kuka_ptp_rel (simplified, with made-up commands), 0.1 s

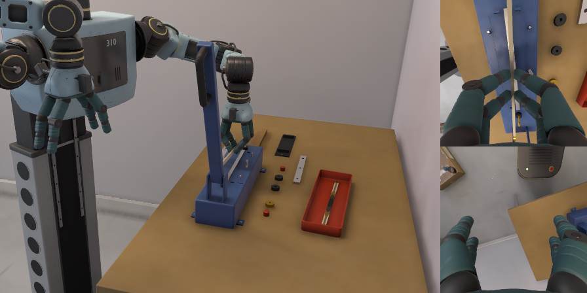R joints -3 119 24 132 -55 84 137, 329 -261 304, 0 0 -100, 0 100 0, 112, tips 19 -66 131, 19 66 131, -19 66 131, -19 -66 131. L joints 46 64 -51 126 -106 98 67, 383 243 129, 1 0 -100, 97 22 1, 0, tips 19 6 131, 19 -10 131, -19 -9 131, -19 7 131. Torso joints 708. Base. Camera 1034 -813 640, -51 77 -38, 82 57 3

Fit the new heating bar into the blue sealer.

; hold
